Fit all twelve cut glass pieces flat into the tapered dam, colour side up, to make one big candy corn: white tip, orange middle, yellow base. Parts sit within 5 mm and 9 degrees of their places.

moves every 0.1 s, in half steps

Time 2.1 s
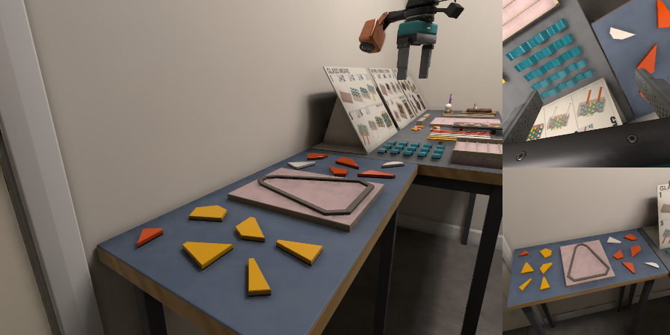C517 R606504446500600500421500439110

R501498498500500500465
R498506494502502501500
R493522490507506502500
R482548482514512504500
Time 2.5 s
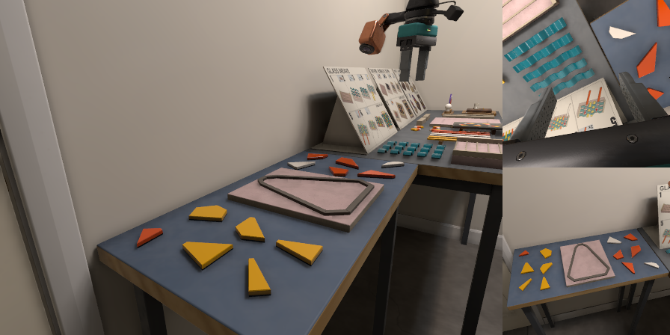C517 R606506446499600502420501441075

R474574474523518506500
R465598466530524510500
R459616460535528513500
R454626455536532517500
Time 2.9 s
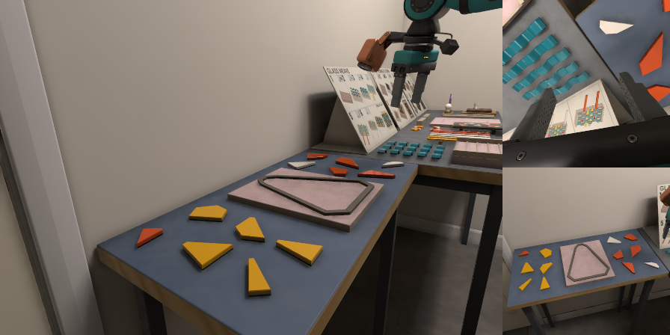C517 R601519441496599516413505451075

R452630455537532519500
R454626457535530521500
R459614460533526520500
R467594466528520517500
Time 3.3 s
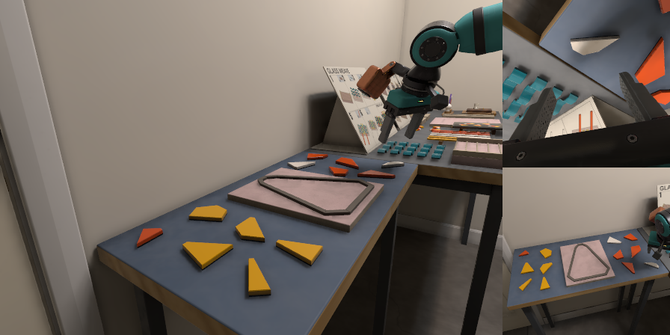C517 R593541435491593536405504468075

R476568474520514513500
R485542483513508509500
R493520491506504507500
hold
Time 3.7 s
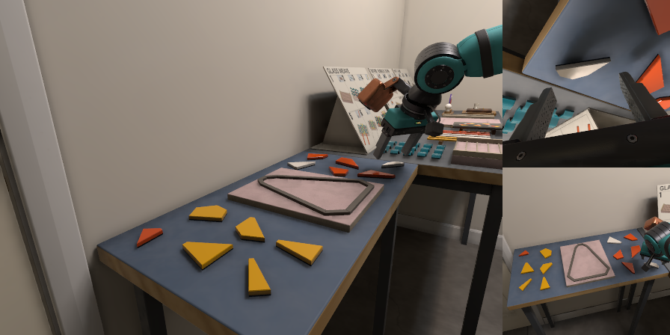C517 R589550431488588546403501475075

hold
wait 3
R501496498
hold
R503496497
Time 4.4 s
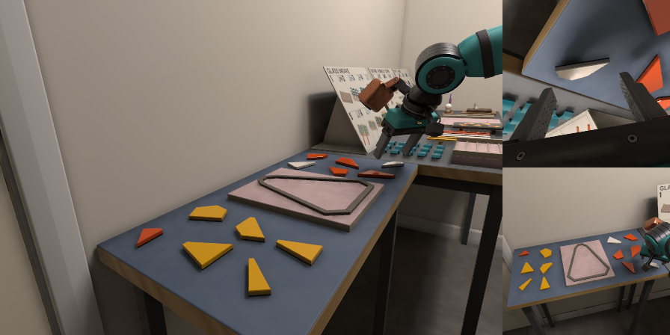C517 R589550431488588546403500475075

hold
hold
hold
R500500500
R500508500500496500500
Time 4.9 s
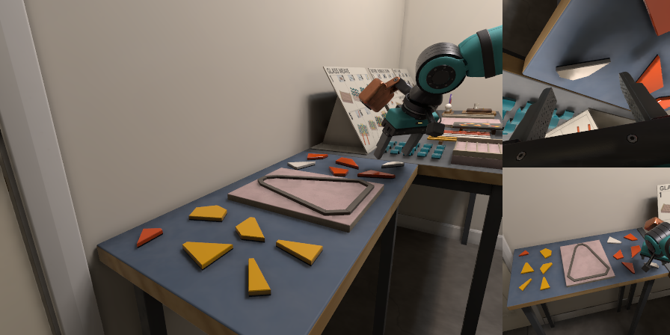C517 R589550431488588546403500475075

R499518498499494498500
R499526498499492498500
R499524498
R499520498
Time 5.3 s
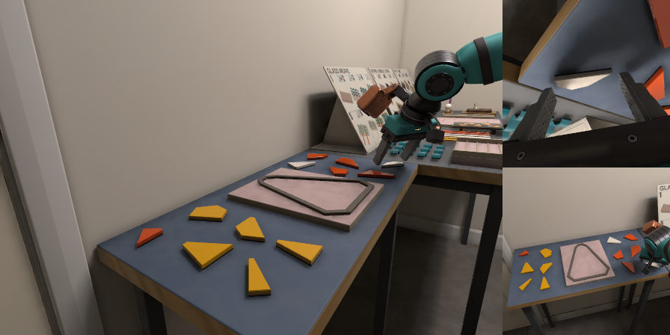C517 R589554431487588545404501471075

R501512498
hold
hold
R502498499
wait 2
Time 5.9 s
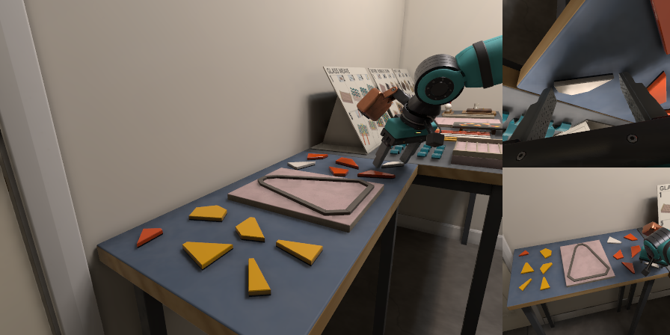C517 R589556431487588545404501471075

R502498499500500500460
R502498499500500500460
R502498499500500500460
R502498499501500502490
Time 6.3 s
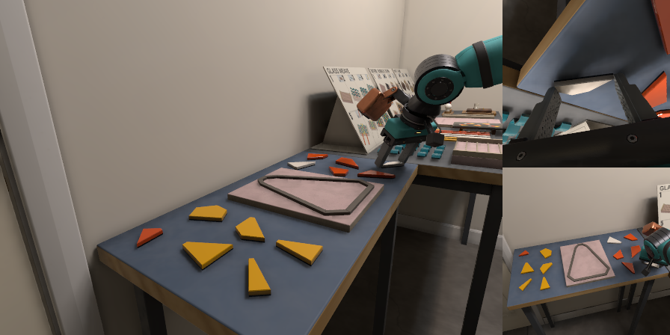C517 R589556431487588545404501471064

R501498498501500502490
R501498498500500500490
hold
hold
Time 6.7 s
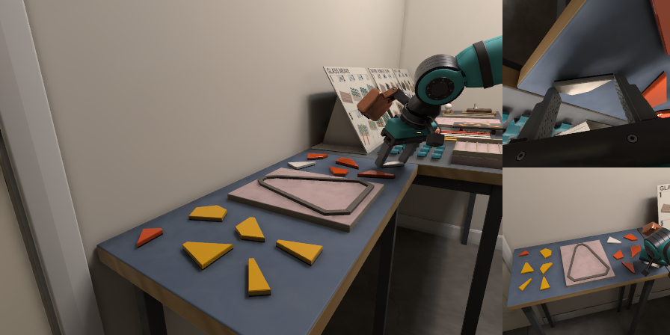C517 R589556431487588545404501471064

hold
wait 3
R500480500
R498464499501498502500
R483450492501490502500
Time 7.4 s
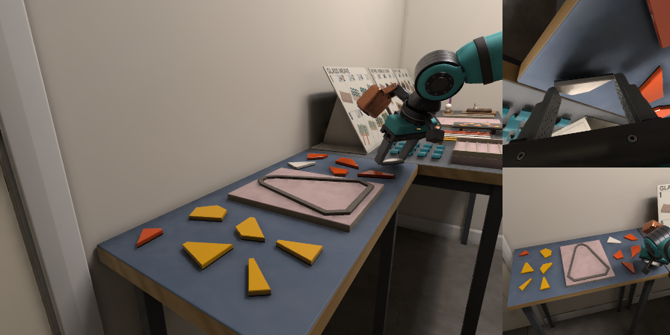C517 R589553431487588545404501470064

R466454483500480500500
R434464471500468500500
R409476459500456500500
R388486451500446500500
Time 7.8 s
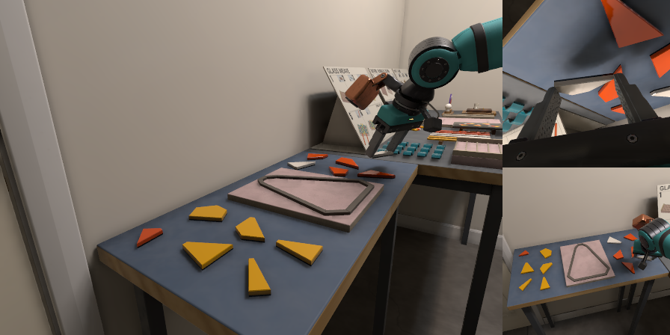C517 R578547426479588542412501453064

R376492446499438502500
R372498443498436501500
R369498442499434502500
R369498442499434502500
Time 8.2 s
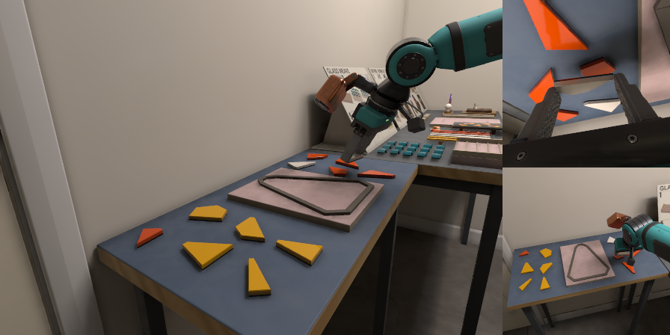C517 R556547417466589532434502425064

R367498442499434502500
R367498442499434502500
R367498442498436501500
R369498442499436502500
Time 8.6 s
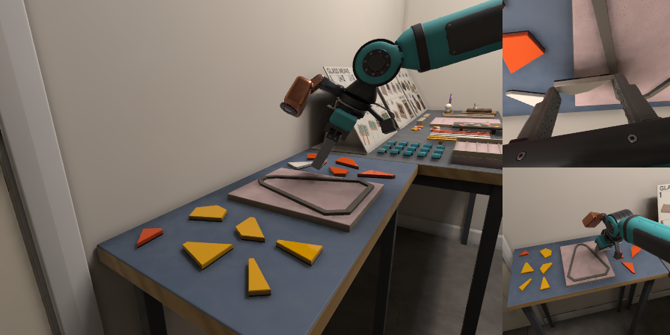C517 R537547409458589519462501407064

R372496443499436502500
R379498447499440502500
R393500453498446501500
R417504463498458501500
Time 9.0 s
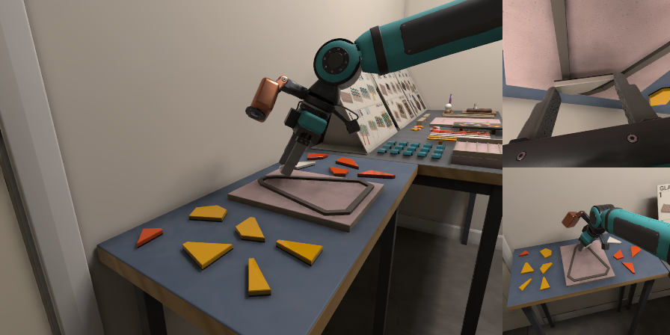C517 R516547400454589503496501400064

R440506473498468501500
R464508483499480502500
R481508491
hold
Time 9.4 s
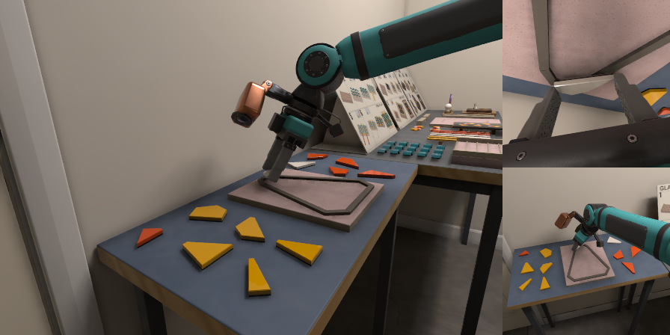C517 R508549396454588495511500401064

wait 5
R504496501
hold
hold
hold
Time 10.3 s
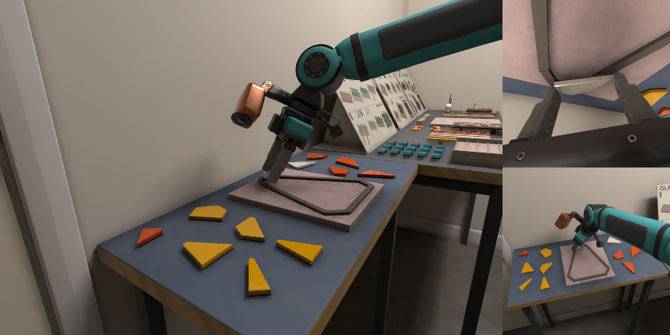C517 R508549396453588495511500401064

R504500501502498499500
R504504501
R504508501
R502510501500500500500
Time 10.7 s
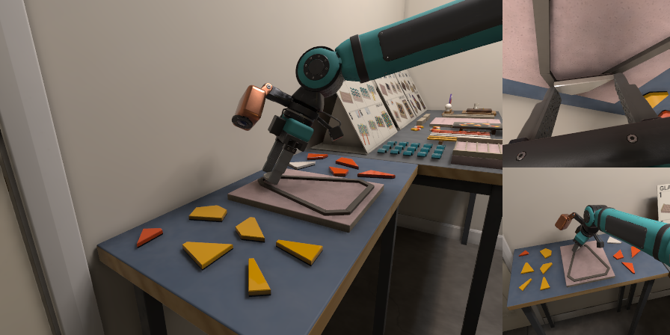C517 R508550397454589496512501401064

R501506502
R499502502
hold
hold
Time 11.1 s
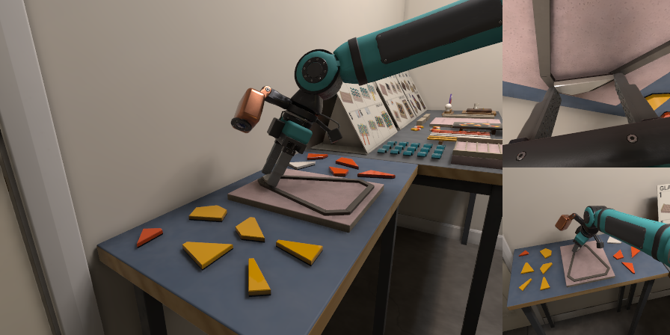C517 R507551397454589496511501401064

hold
R502496499500500500510
R502496499500500500506
hold
hold
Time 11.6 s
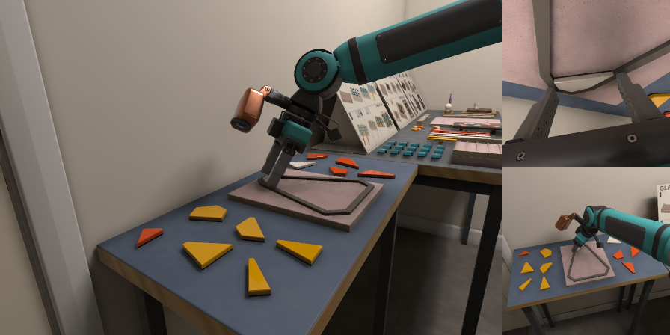C517 R507551397454589496511501401070

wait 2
R504482499
R505470495500502500500
R507468479499504498500
R509480460499508498500
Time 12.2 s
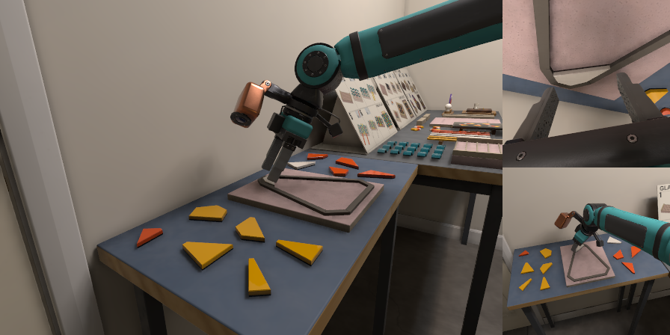C517 R508548396454589496511501401070

R511492430499514496500
R516496402498520494500
R519496378498524492500
R522496365498528492500
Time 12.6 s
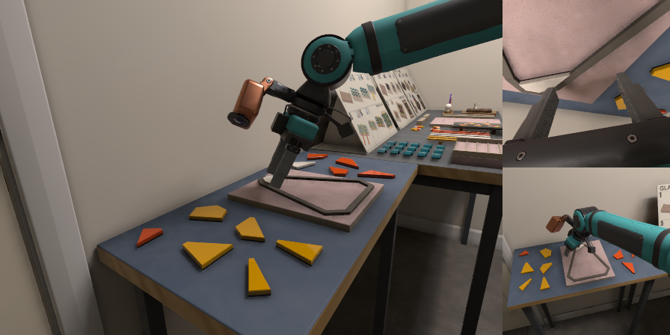C517 R509547382457590500501500400070

R523498360498528492500
R522498359498530492500
R522498359498528494500
R523498360498528494500
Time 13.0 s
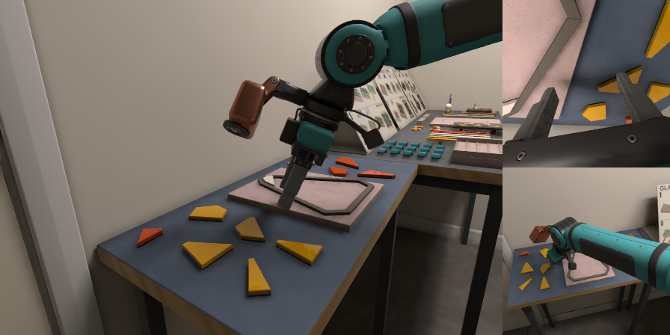C517 R513548359461592506484500401070

R521498369498526494500
R519500384498524494500
R516506408499520496500
R512510434499514498500
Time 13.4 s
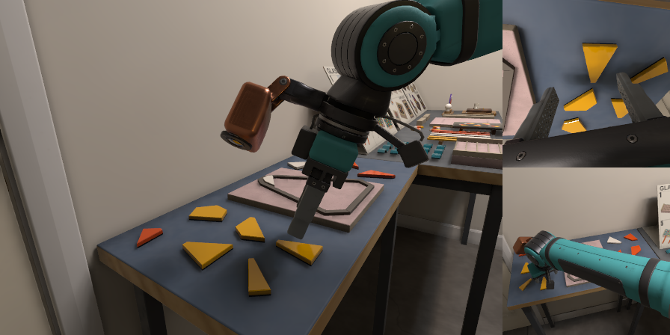C517 R516548339465593511470500405070

R509512460
R506510477500504500500
R504506491
hold
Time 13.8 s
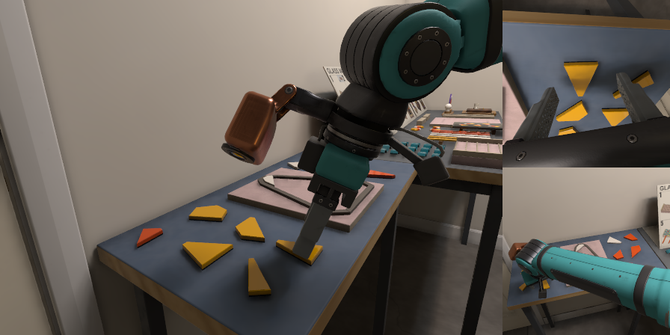C517 R516550333466593512466500406070

hold
hold
R506508500500498500480
R507518502
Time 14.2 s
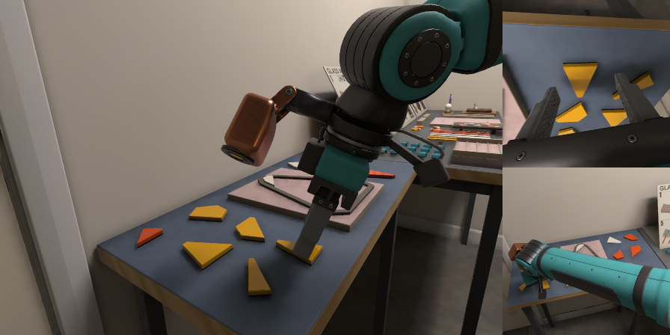C517 R516550333466593512466500406066

R509526502
R506524500
R504518501
R502510499
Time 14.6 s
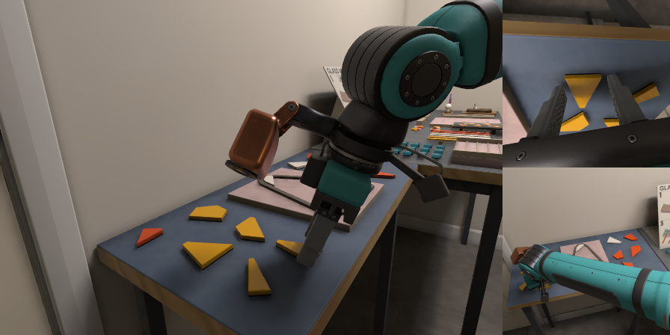C517 R517555334466593512467500406050

hold
hold
hold
R504498501500500500460
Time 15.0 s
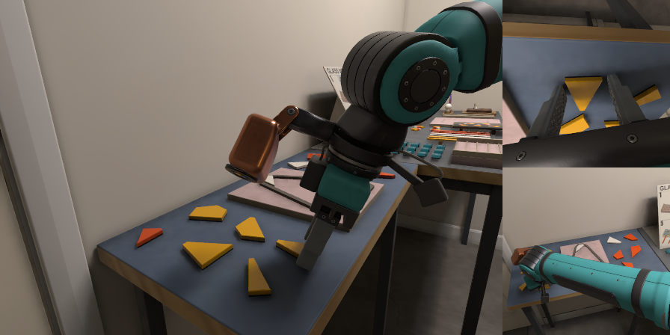C517 R517556334466593512467500406050

R504498501500500500460
R504498499500500500460
R502498499500500500490
R502498499500500500490
R502498499500500500490
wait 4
R502480501
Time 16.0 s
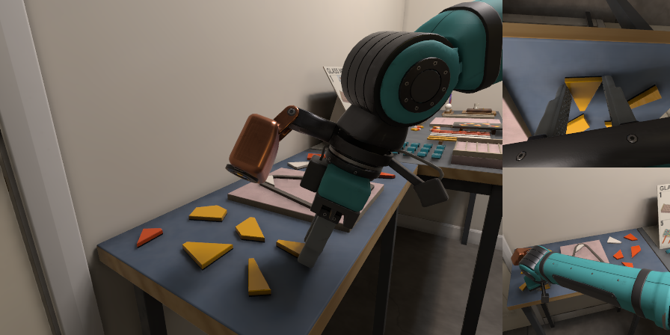C517 R517556334466593512467500406038

R505462503
R513450515
R523450531
R539462557500502500500
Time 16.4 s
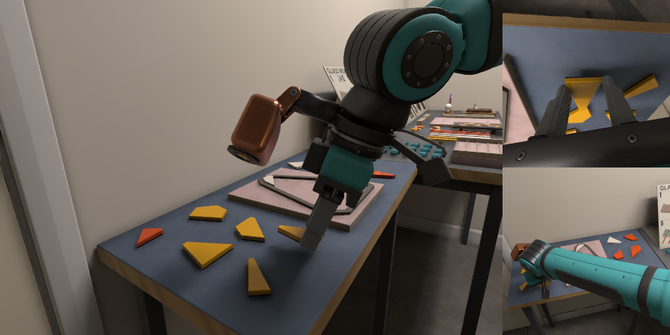C517 R519550336466593512467500406038

R553474576
R566484594500504500500
R571492605500504500500
R575494610500506500500
